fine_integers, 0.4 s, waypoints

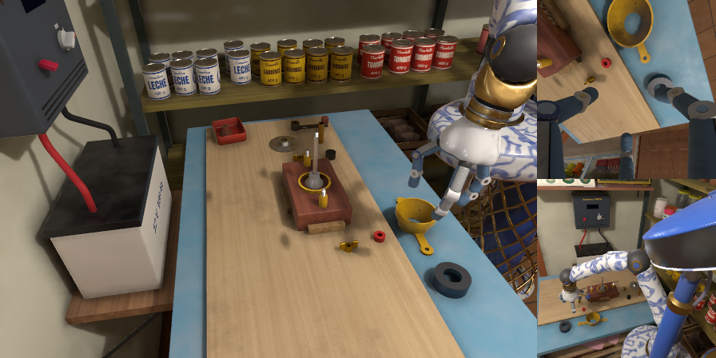R 427 375 169, 24 -1 -97, -48 87 -12, 81, tips 0 -49 147, 42 24 147, -42 24 147. Base. Camera 771 828 593, -9 -80 -60, -99 14 -5
42663,37510,16938,-7438,28090,-990,8083,0,-4852,14673,4181,2421,14710,-4193,2420,14685,0,0,0

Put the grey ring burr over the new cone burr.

38048,43660,6739,-7657,28714,-659,8131,0,-4851,14672,4201,2402,14709,-4207,2436,14683,-6,-4,-3
